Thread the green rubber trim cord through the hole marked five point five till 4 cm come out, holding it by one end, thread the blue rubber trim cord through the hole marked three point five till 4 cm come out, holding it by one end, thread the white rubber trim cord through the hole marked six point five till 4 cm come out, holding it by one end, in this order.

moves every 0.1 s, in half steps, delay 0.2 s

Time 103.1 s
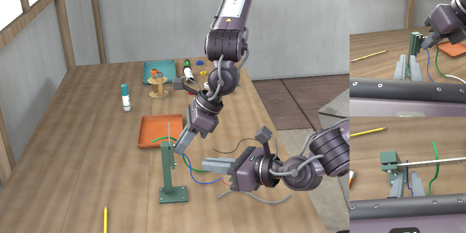C527 R494642484446584499498500600014e547548549 L510636456416517551552500586007e632579441

R514492500500500507500
R521494502501500510500
R525504502499500512500
R525516502501500513500
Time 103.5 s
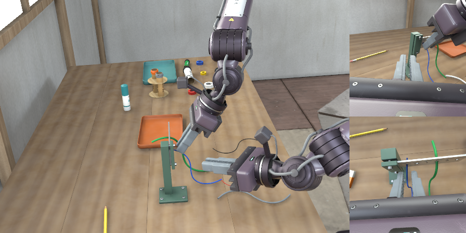C527 R496641484443582499498500600014e547547550 L510636456416517551552500586007e632579441

R522526500501500513500
R519530501499498512500
R516526501499498509500
R512518501499500504500
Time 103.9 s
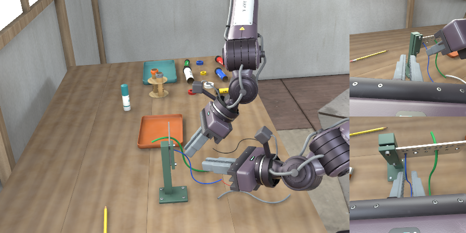C527 R501646484435576499498499600014e548550549 L510636456416517551552500586007e632579441

hold
hold
hold
R498504499500502500500
R495506497500504500500
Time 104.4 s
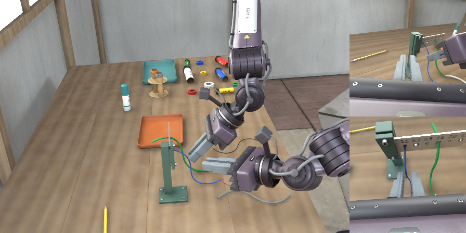C527 R502649484433574499498500600014e549552549 L510636456416517551552500586007e632579441

R496508495500504500500
R498506496499504502500
hold
R500500500
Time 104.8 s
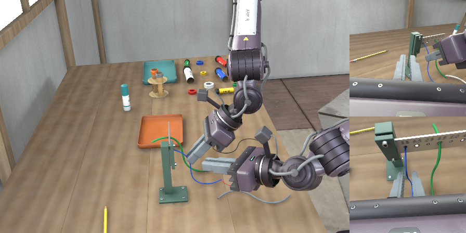C527 R501650484433574500500500600014e549553547 L510636456416517551552500586007e632579441

R500500500500500500497
hold
hold
hold
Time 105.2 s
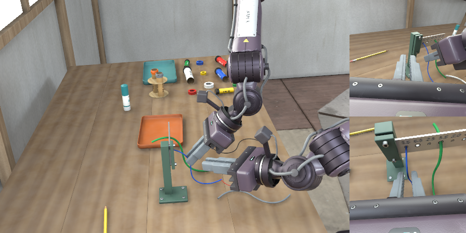C527 R501650483433574501501500600014e549554546 L510636456416517551552500586007e632579441

R502500501500500500497
hold
R502500501500500500497
hold
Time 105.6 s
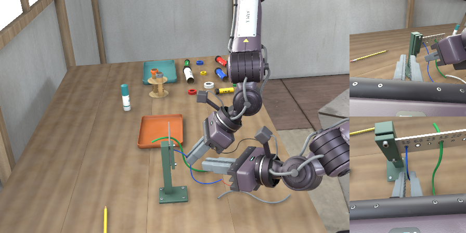C527 R501650483433574501501500600008e549554546 L510636456416517551552500586007e632579441

R502500501500500500497
R499494502500500493500
R496488502499500487500
R494486501500498483500
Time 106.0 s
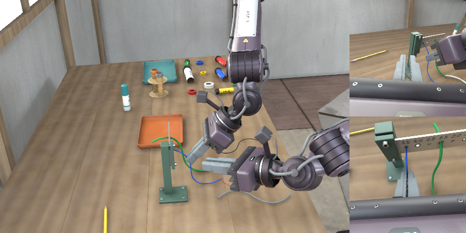C527 R501650483433574501501500600001e549554546 L510636456416517551552500586007e632579441

R494488501501498481500
R490486501501498481507
R487488501499498480500
R488490504500498478500
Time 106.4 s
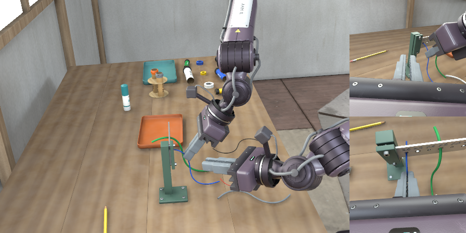C527 R499647484443582500500500600001e548551548 L510636456416517551552500586007e632579441

R489492502500498478500
R490492501501498481500
R490494501501498484510
R494496501
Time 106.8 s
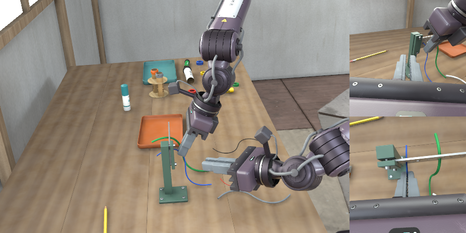C527 R496645484457590499499500600002e548549548 L510636456416517551552500586007e632579441

R500498500499500497500
hold
hold
hold
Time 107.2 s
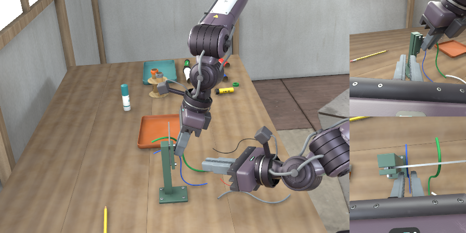C527 R494644484464593499498500600012e548548546 L510636456416517551552500586007e632579441

R502504501500500507500
R503508502500502514500e499500497
R506510502499502519500
R506508499498502521500
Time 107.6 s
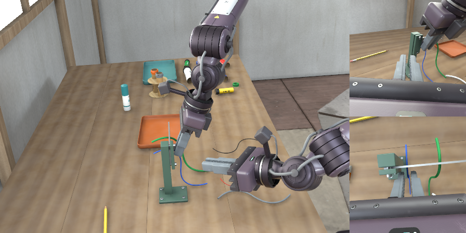C527 R494645484461592499498500600012e548549546 L510636456416517551552500586007e632579441

R505510503499502519500
R503508502502500516500
R503506502501500510500
R503502499
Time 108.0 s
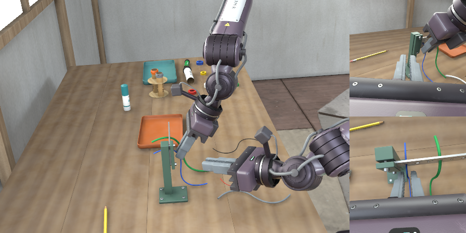C527 R495647484448585500499500600012e548549548 L510636456416517551552500586007e632579441

hold
R502500501500500500497
hold
hold
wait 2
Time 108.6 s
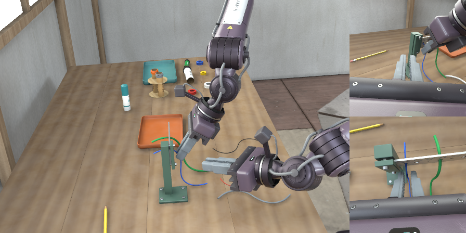C527 R495647484445584500500500600012e548550548 L510636456416517551552500586007e632579441

R503500499500500500497
hold
hold
R502500501
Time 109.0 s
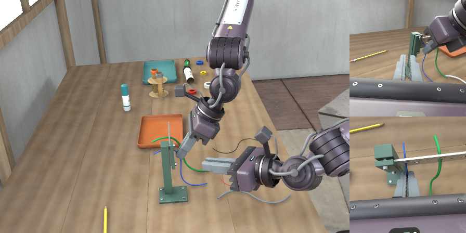C527 R495647484445584500500500600002e548550548 L510636456416517551552500586007e632579441

R502496501500500493500
R502492501500498486500
R500490500500498483500
R499492502501500481500
R499494502501500481500
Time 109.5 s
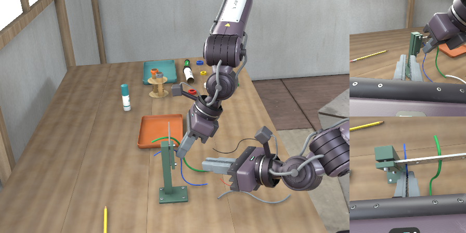C527 R495646484450587499499500600002e548549548 L510636456416517551552500586007e632579441

R500496500501498484510
R501498498499498490500
R503498499
hold
